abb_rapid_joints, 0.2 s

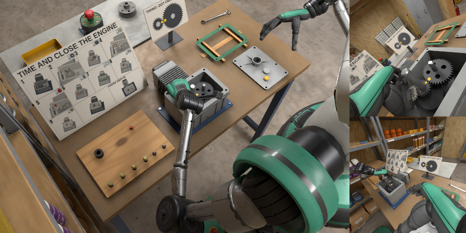R joints 0 38 23 103 93 -95 -4, 370 -306 1128, -30 64 -71, 91 42 0, 96, tips 15 -12 123, 21 106 124, 4 106 125, -13 107 122, -28 104 102. L joints 21 32 -46 107 14 -55 31, 480 52 982, 19 -8 -98, -90 39 -21, 9, tips 17 -31 105, 18 -65 108, 6 -45 64, -10 -43 56, -22 -42 51. Torso joints 436. Base. Camera 5 471 1926, 39 -32 -87, -63 -78 0
T_ROB_R: MoveAbsJ [0.3,38.1,23.4,103.1,92.7,-95.2,-4.1], vmax, fine, tool0;
T_ROB_R: g_MoveTo 96.0;
T_ROB_R: Set_thumb [15.0,-12.0,123.1];
T_ROB_R: Set_index [21.1,105.7,124.2];
T_ROB_R: Set_middle [4.0,106.2,125.3];
T_ROB_R: Set_ring [-12.5,106.7,121.6];
T_ROB_R: Set_little [-28.1,104.4,102.2];
T_ROB_L: MoveAbsJ [21.5,31.5,-46.0,107.5,14.2,-54.7,30.7], vmax, fine, tool0;
T_ROB_L: g_MoveTo 9.0;
T_ROB_L: Set_thumb [17.4,-30.7,105.5];
T_ROB_L: Set_index [18.2,-64.7,108.1];
T_ROB_L: Set_middle [6.4,-44.6,64.1];
T_ROB_L: Set_ring [-9.9,-43.2,56.0];
T_ROB_L: Set_little [-21.9,-41.8,51.0];
Set_torso [436.2];
Set_base [0.0,0.0,0.0];

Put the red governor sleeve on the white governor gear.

T_ROB_R: Set_thumb [14.9,-11.9,123.1];
T_ROB_R: Set_index [21.1,105.6,124.3];
T_ROB_R: Set_middle [3.9,106.2,125.3];
T_ROB_R: Set_ring [-12.6,106.7,121.6];
T_ROB_L: MoveAbsJ [23.6,32.3,-44.6,111.2,17.2,-59.5,30.1], vmax, fine, tool0;
T_ROB_L: g_MoveTo 8.1;
T_ROB_L: Set_thumb [17.4,-30.5,105.9];
T_ROB_L: Set_index [18.1,-63.5,108.0];
T_ROB_L: Set_middle [6.4,-44.1,69.1];
T_ROB_L: Set_ring [-9.9,-41.7,60.5];
T_ROB_L: Set_little [-21.9,-41.3,53.5];
